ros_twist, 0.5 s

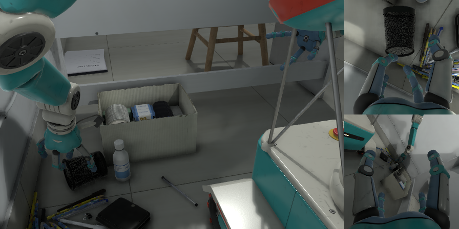R 491 -103 323, -36 93 -11, 92 37 15, 126, tips 0 -73 123, 72 0 123, 0 72 123, -72 0 123. L 388 537 113, 24 13 -96, -38 -90 -22, 115, tips 0 74 122, 20 0 127, 0 -55 124, -15 0 123. Camera -252 406 609, 83 -19 -52, -23 -97 -1

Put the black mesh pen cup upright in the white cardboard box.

right_twist: {linear: {x: 0.000, y: 0.000, z: 0.000}, angular: {x: 0.00, y: 0.00, z: 0.00}}
right_gripper: {position: 0.126}
right_thumb: {thumb_x: 0.000, thumb_y: 0.000, thumb_z: 0.000}
right_index: {index_x: 0.000, index_y: 0.000, index_z: 0.000}
right_middle: {middle_x: 0.000, middle_y: 0.000, middle_z: 0.000}
right_ring: {ring_x: 0.000, ring_y: 0.000, ring_z: 0.000}
left_twist: {linear: {x: 0.000, y: 0.000, z: 0.000}, angular: {x: 0.00, y: 0.00, z: 0.00}}
left_gripper: {position: 0.118}
left_thumb: {thumb_x: 0.000, thumb_y: 0.007, thumb_z: -0.002}
left_index: {index_x: 0.020, index_y: 0.000, index_z: 0.003}
left_middle: {middle_x: 0.000, middle_y: 0.000, middle_z: 0.000}
left_ring: {ring_x: -0.010, ring_y: 0.000, ring_z: 0.002}
